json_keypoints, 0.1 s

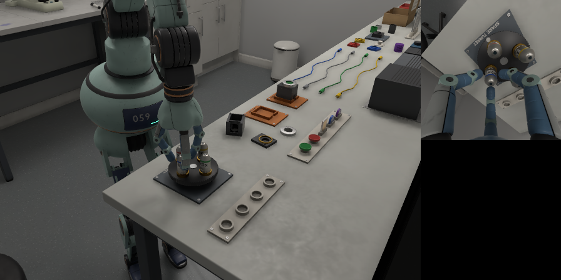R 486 -67 80, 1 0 -100, 72 70 0, 35, tips 0 -25 146, 21 13 146, -22 13 146. Base. Camera 1077 -341 529, -73 43 -53, 50 86 0
{"arm": {"points": [485.5, -66.9, 200.5, 466.6, -85.8, 80.3, 505.8, -47.9, 80.6], "thumb": [0.0, -25.4, 146.5], "index": [21.4, 12.6, 146.2], "middle": [-22.2, 12.5, 146.4]}, "base": [0.0, 0.0, 0.000]}

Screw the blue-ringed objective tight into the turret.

{"arm": {"points": [486.1, -67.7, 200.4, 477.9, -93.0, 80.2, 495.6, -41.6, 80.5], "thumb": [0.0, -24.8, 146.4], "index": [21.9, 12.0, 146.5], "middle": [-22.0, 12.4, 146.5]}, "base": [-0.1, 0.0, 0.000]}
